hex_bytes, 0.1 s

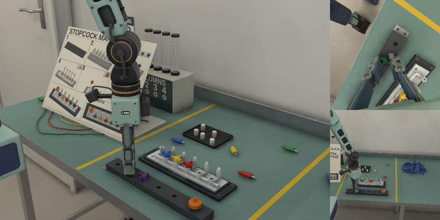R -89 475 777, -1 100 0, -3 0 100, 22. Base. Camera 520, 0 40 92, 100 1 0

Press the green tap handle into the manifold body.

800800800800800800FF2800800800
